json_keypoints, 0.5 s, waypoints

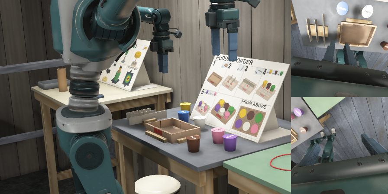R 340 -339 1174, 0 0 -100, 0 -100 0, 110. L 320 277 1037, 0 -1 -100, 18 -98 0, 24. Base. Camera -132 -1571 1367, 19 96 -22, 98 -21 -6
{"right": {"points": [340.2, -339.4, 1294.5, 340.2, -274.3, 1174.5, 340.2, -404.3, 1174.4]}, "left": {"points": [320.0, 277.3, 1156.7, 323.7, 255.2, 1036.9, 315.9, 298.2, 1036.6]}, "base": [0.0, 0.0, 0.000]}

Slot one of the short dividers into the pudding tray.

{"right": {"points": [340.3, -339.4, 1294.0, 340.3, -274.4, 1174.0, 340.3, -404.4, 1174.0]}, "left": {"points": [236.7, 410.8, 1052.6, 242.5, 389.7, 932.6, 230.4, 431.8, 932.6]}, "base": [-0.3, 0.0, 0.000]}
